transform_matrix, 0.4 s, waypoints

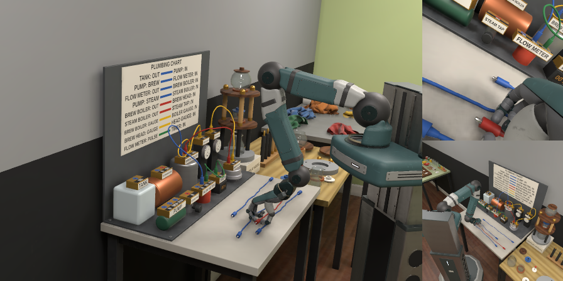R 327 -190 -4, 14 10 -99, 61 -79 0, 7, tips 18 31 106, 18 63 108, 6 44 74. Base. Camera 965 1376 777, -26 -93 -27, -97 25 6
matrix: 0.780 0.610 0.139 0.327 0.602 -0.792 0.102 -0.190 0.172 0.004 -0.985 -0.004; gripper: 0.007; thumb: 0.018 0.031 0.106; index: 0.018 0.063 0.108; middle: 0.006 0.044 0.074
base: 0.000 0.000 0.000

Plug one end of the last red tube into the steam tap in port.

matrix: 0.781 0.610 0.135 0.327 0.601 -0.792 0.109 -0.190 0.173 -0.004 -0.985 -0.004; gripper: 0.000; thumb: 0.018 0.036 0.106; index: 0.018 0.059 0.108
base: 0.000 0.000 -0.001
